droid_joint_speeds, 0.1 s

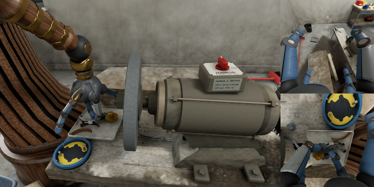R joints -82 -50 22 94 23 -49 -59, 235 -348 72, 0 0 -100, -34 94 0, 16, tips 0 -17 178, 140 0 161, 0 18 179, -140 0 161. L joints 80 31 -74 134 57 -75 128, 641 195 725, 66 -56 -50, -13 -74 66, 195, tips 0 110 179, 110 0 179, 0 -110 179, -110 0 179. Torso joints 417. Base. Camera 268 -933 511, 23 82 -52, 95 -30 -5

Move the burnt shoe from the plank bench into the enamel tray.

[-0.28, 0.15, 0.16, -0.43, 0.17, 0.18, -0.27, 1.00, 0.000, 0.000, 0.000, 0.000, 0.000, 0.000, 0.000, 0.000, 0.000, 0.000, 0.000, 0.000, 0.02, -0.01, 0.00, 0.01, 0.01, 0.00, -0.01, 0.00, 0.000, 0.000, 0.000, 0.000, 0.000, 0.000, 0.000, 0.000, 0.000, 0.000, 0.000, 0.000, 0.001, 0.000, 0.000, 0.00]
